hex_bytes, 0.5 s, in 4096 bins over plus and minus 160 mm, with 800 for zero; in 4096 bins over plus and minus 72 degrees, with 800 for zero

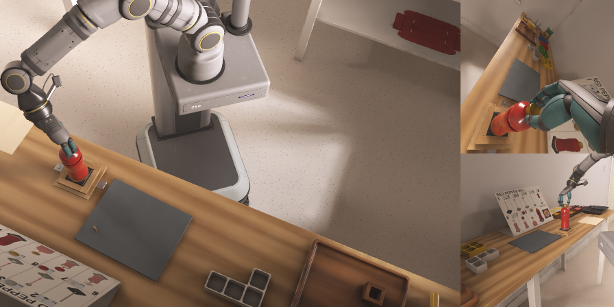R -324 1092 574, 0 100 0, 64 0 -77, 18, tips 13 23 104, 21 54 105, 5 53 105. Base. Camera 1265, 7 88 46, 100 -8 0

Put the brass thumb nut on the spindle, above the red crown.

8197F97FD8037F7E23F78800800800800800800800800800800800800
